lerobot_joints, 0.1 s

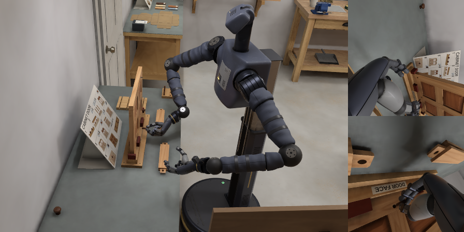R joints 52 36 -117 108 -33 -71 -14, 477 -129 84, 97 -26 0, 18 69 -71, 0, tips 15 37 124, 23 53 126, 7 52 125, -10 43 56, -22 42 51. L joints -30 59 4 114 115 -26 62, 434 270 212, 33 -94 4, -65 -20 74, 67, tips 15 -6 124, 24 -88 126, 6 -88 126, -10 -40 66, -22 -39 59. Torso joints 791. Base. Camera 759 1440 1268, -22 -80 -56, -97 23 5
{"right_j1.pos": 52.3, "right_j2.pos": 35.7, "right_j3.pos": -117.4, "right_j4.pos": 108.5, "right_j5.pos": -32.9, "right_j6.pos": -71.5, "right_j7.pos": -14.1, "right_grip.pos": 0, "right_thumb_x.pos": 15.1, "right_thumb_y.pos": 37.5, "right_thumb_z.pos": 123.7, "right_index_x.pos": 23.5, "right_index_y.pos": 53.5, "right_index_z.pos": 125.6, "right_middle_x.pos": 6.5, "right_middle_y.pos": 52.2, "right_middle_z.pos": 125.4, "right_ring_x.pos": -10.1, "right_ring_y.pos": 43.1, "right_ring_z.pos": 55.7, "right_little_x.pos": -21.9, "right_little_y.pos": 41.6, "right_little_z.pos": 51.0, "left_j1.pos": -30.0, "left_j2.pos": 59.2, "left_j3.pos": 3.8, "left_j4.pos": 113.6, "left_j5.pos": 114.9, "left_j6.pos": -26.3, "left_j7.pos": 61.7, "left_grip.pos": 70, "left_thumb_x.pos": 15.1, "left_thumb_y.pos": -6.0, "left_thumb_z.pos": 124.3, "left_index_x.pos": 24.1, "left_index_y.pos": -87.7, "left_index_z.pos": 125.6, "left_middle_x.pos": 6.0, "left_middle_y.pos": -87.9, "left_middle_z.pos": 125.7, "left_ring_x.pos": -9.7, "left_ring_y.pos": -40.2, "left_ring_z.pos": 65.6, "left_little_x.pos": -21.6, "left_little_y.pos": -39.0, "left_little_z.pos": 59.1, "t1.pos": 791.2, "forward.pos": 0.0, "left.pos": 0.0, "turn_left.pos": 0.0}

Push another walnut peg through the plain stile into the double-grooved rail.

{"right_j1.pos": 53.0, "right_j2.pos": 36.2, "right_j3.pos": -117.4, "right_j4.pos": 108.6, "right_j5.pos": -32.4, "right_j6.pos": -70.1, "right_j7.pos": -14.1, "right_grip.pos": 0, "right_thumb_x.pos": 15.2, "right_thumb_y.pos": 46.4, "right_thumb_z.pos": 120.7, "right_index_x.pos": 22.1, "right_index_y.pos": 47.5, "right_index_z.pos": 123.4, "right_middle_x.pos": 6.3, "right_middle_y.pos": 48.7, "right_middle_z.pos": 123.9, "right_ring_x.pos": -10.2, "right_ring_y.pos": 43.4, "right_ring_z.pos": 55.5, "right_little_x.pos": -21.2, "right_little_y.pos": 40.8, "right_little_z.pos": 51.9, "left_j1.pos": -29.9, "left_j2.pos": 59.2, "left_j3.pos": 3.7, "left_j4.pos": 113.5, "left_j5.pos": 114.9, "left_j6.pos": -26.2, "left_j7.pos": 61.7, "left_grip.pos": 70, "left_thumb_x.pos": 15.1, "left_thumb_y.pos": -5.9, "left_thumb_z.pos": 124.3, "left_index_x.pos": 24.1, "left_index_y.pos": -87.7, "left_index_z.pos": 125.6, "left_middle_x.pos": 6.0, "left_middle_y.pos": -87.7, "left_middle_z.pos": 125.7, "left_ring_x.pos": -9.8, "left_ring_y.pos": -40.5, "left_ring_z.pos": 65.5, "left_little_x.pos": -21.0, "left_little_y.pos": -38.9, "left_little_z.pos": 58.2, "t1.pos": 791.2, "forward.pos": 0.0, "left.pos": 0.0, "turn_left.pos": 0.0}
